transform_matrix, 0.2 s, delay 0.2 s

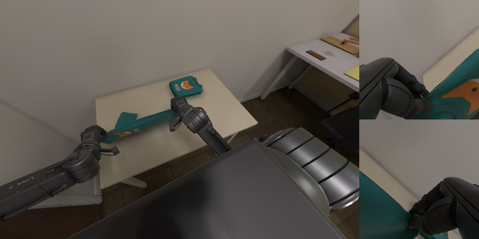R 451 -167 135, 42 -2 -91, 91 -3 42, 0, tips 13 32 105, 19 43 106, 4 43 107, -10 38 102, -23 40 92. L 464 160 125, 42 -2 -91, -91 3 -42, 1, tips 13 -30 105, 19 -44 106, 4 -44 106, -11 -39 102, -23 -40 92. Base. Camera 115 -30 599, 49 -24 -84, -44 -90 0
right matrix: 0.031 0.906 0.422 0.451 1.000 -0.027 -0.017 -0.167 -0.004 0.423 -0.906 0.135; gripper: 0.000; thumb: 0.013 0.032 0.105; index: 0.019 0.043 0.106; middle: 0.004 0.043 0.107; ring: -0.010 0.038 0.102; little: -0.023 0.040 0.092
left matrix: -0.034 -0.905 0.424 0.464 -0.999 0.029 -0.017 0.160 0.003 -0.424 -0.905 0.125; gripper: 0.001; thumb: 0.013 -0.030 0.105; index: 0.019 -0.044 0.106; middle: 0.004 -0.044 0.106; ring: -0.011 -0.039 0.102; little: -0.023 -0.040 0.092
base: 0.000 0.000 0.000

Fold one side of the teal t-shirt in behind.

right matrix: 0.040 0.906 0.422 0.423 0.999 -0.034 -0.020 -0.168 -0.004 0.422 -0.907 0.102; thumb: 0.017 0.068 0.084; index: 0.015 0.021 0.094; middle: 0.005 0.030 0.100
left matrix: -0.043 -0.908 0.417 0.437 -0.999 0.039 -0.019 0.160 0.001 -0.417 -0.909 0.098; gripper: 0.000; thumb: 0.017 -0.064 0.085; index: 0.016 -0.022 0.095; middle: 0.004 -0.033 0.100; ring: -0.010 -0.039 0.102
